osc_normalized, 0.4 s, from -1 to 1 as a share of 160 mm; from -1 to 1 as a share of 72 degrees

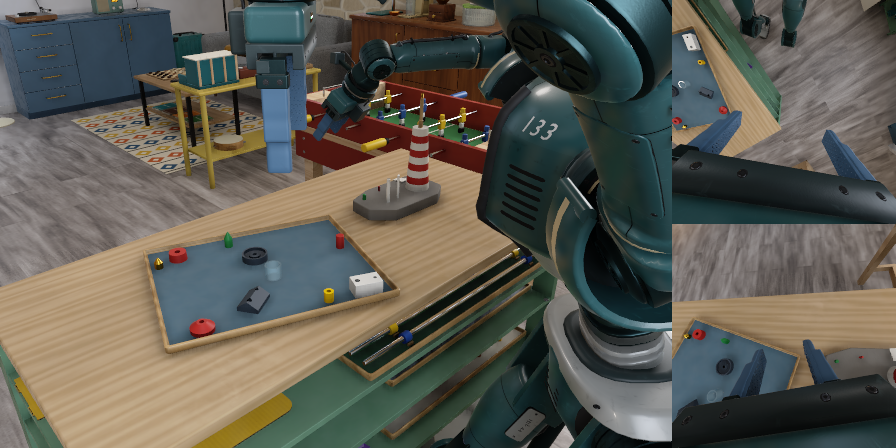R 400 -535 237, 51 -34 -79, -54 -84 2, 51. L 383 163 452, 0 0 -100, 0 100 0, 110. Base. Camera 308 679 622, 6 -89 -45, -100 -6 -1

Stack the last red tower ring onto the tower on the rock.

[0.472, 0.281, -0.244, -0.012, -0.020, 0.108, 0.07, 0.000, 0.000, 0.000, 0.000, 0.000, 0.000, -1.00, 0.000, 0.000, 0.000]
